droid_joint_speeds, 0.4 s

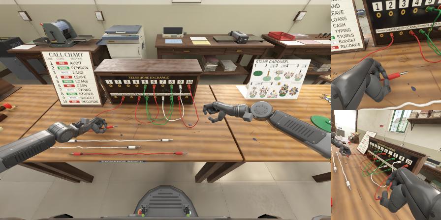R joints 48 70 -59 105 119 -33 -26, 454 -217 157, 1 52 -85, 77 54 34, 7, tips 17 31 106, 18 63 108, 7 44 74, -10 41 66, -21 39 60. L joints 31 77 -57 101 66 -21 53, 459 360 39, 11 -49 -86, -97 -23 0, 0, tips 18 -36 106, 19 -54 108, 7 -44 64, -10 -42 57, -22 -41 52. Torso joints 320. Base. Head 0 46. Camera 82 1 611, 68 0 -73, 0 -100 0

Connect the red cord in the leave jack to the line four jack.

[0.00, 0.00, 0.00, 0.00, 0.00, 0.00, 0.00, 0.92, 0.000, 0.000, 0.000, 0.000, 0.000, 0.000, 0.000, 0.000, 0.000, 0.000, 0.000, 0.000, 0.000, 0.000, 0.000, -0.05, 0.08, 0.36, 0.59, -0.82, -0.86, 1.51, 1.00, 0.001, -0.008, -0.005, 0.002, 0.007, -0.004, 0.000, -0.002, -0.003, -0.002, 0.001, -0.002, -0.001, -0.003, -0.002, 0.000, 0.000, 0.000, 0.000, 0.00, 0.00]
